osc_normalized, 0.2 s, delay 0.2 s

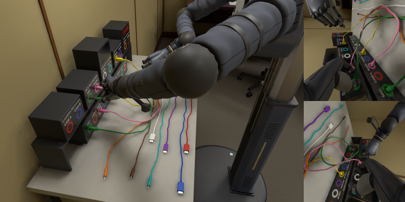R 446 18 180, 70 -28 -66, 37 93 0, 12, tips 15 28 124, 15 66 126, 6 44 74, -10 41 66, -21 40 59. L 578 204 164, 76 3 -64, -4 100 0, 2, tips 17 -35 124, 17 -58 125, 7 -45 63, -10 -43 56, -22 -41 51. Base. Camera 265 830 673, 15 -77 -61, -98 -19 0

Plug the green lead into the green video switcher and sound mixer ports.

[0.000, 0.000, 0.000, 0.000, 0.000, 0.000, 0.74, 0.000, 0.000, 0.000, 0.000, 0.000, 0.000, 0.000, 0.000, 0.000, 0.000, 0.000, 0.000, 0.000, 0.000, 0.000, 0.035, -0.002, 0.005, 0.000, 0.000, 0.000, 0.99, 0.000, -0.043, -0.018, 0.007, 0.039, -0.024, 0.000, 0.000, 0.000, 0.000, 0.000, 0.000, 0.000, 0.000, 0.000, 0.000, 0.000, 0.000]
